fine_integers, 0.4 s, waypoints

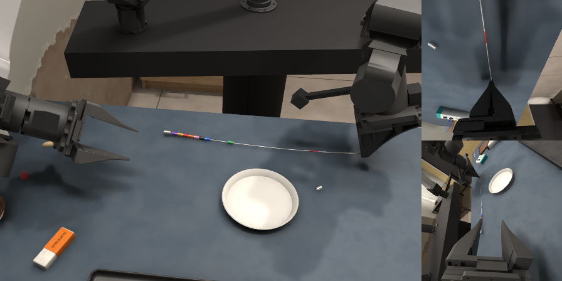R 464 -266 86, -12 87 -48, 65 -30 -70, 42. L 429 132 18, 15 32 -94, -98 20 -9, 0. Camera 913 -154 525, -72 3 -70, 3 100 1
46423,-26570,8575,-19310,-7996,-3115,4163,42882,13160,1847,-17935,21590,2154,0

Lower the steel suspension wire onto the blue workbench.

46408,-26559,8587,-19302,-7985,-3112,4163,42884,13157,1858,-17934,21590,2155,0
